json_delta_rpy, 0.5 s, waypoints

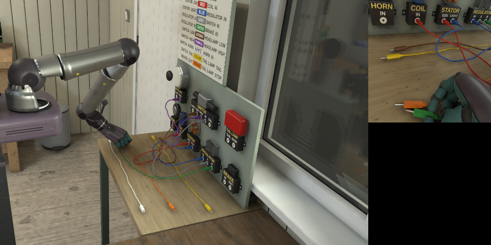R 453 149 -3, 37 24 -90, 63 -78 5, 1, tips 18 34 106, 19 56 107, 6 44 71, -10 41 63, -21 39 56. Base. Camera -85 -1220 742, 49 78 -39, 86 -50 7

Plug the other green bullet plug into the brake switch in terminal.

{"arm": {"position": {"x": -4.5, "y": 1.0, "z": 32.2}, "grip": 0.00, "thumb": {"thumb_x": -1.0, "thumb_y": 2.1, "thumb_z": -0.9}, "index": {"index_x": 0.2, "index_y": -3.1, "index_z": -1.0}, "middle": {"middle_x": 0.0, "middle_y": 0.1, "middle_z": -4.1}, "ring": {"ring_x": 0.0, "ring_y": 1.0, "ring_z": -3.5}, "little": {"little_x": -0.1, "little_y": 1.0, "little_z": -2.9}}, "base": {"forward": 0.1, "left": 0.0, "turn_left": 0.0}}
